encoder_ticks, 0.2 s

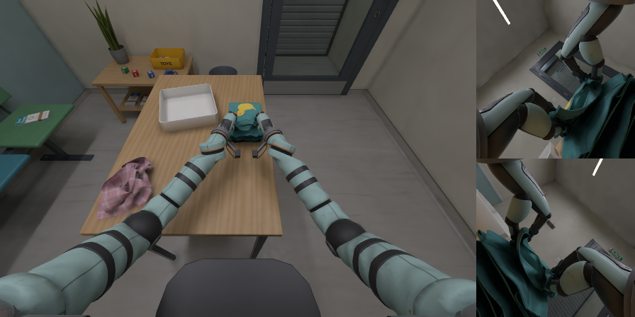R joints 34 9 -20 76 -22 -19 43, 665 -77 906, 75 13 -65, 60 25 75, 3, tips 13 28 106, 18 44 106, 2 44 107. L joints 38 5 -26 70 -37 -23 61, 665 18 906, 75 -14 -64, -60 27 -76, 1, tips 13 -28 105, 18 -43 106, 3 -42 106. Torso joints 271. Base. Head 0 48. Camera 121 0 1389, 59 0 -80, 0 -100 0
2434,2151,1823,2913,1796,1831,2542,3,13,28,106,18,44,106,2,44,107,2486,2108,1757,2849,1628,1789,2742,1,13,-28,105,18,-43,106,3,-42,106,271,0,0,2048,2049,2593

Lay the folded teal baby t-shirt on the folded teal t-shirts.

2421,2134,1838,2909,1766,1845,2539,0,18,69,83,15,18,91,5,28,98,2478,2101,1765,2843,1604,1801,2748,0,18,-67,83,14,-17,90,5,-27,97,271,0,0,2048,2049,2593
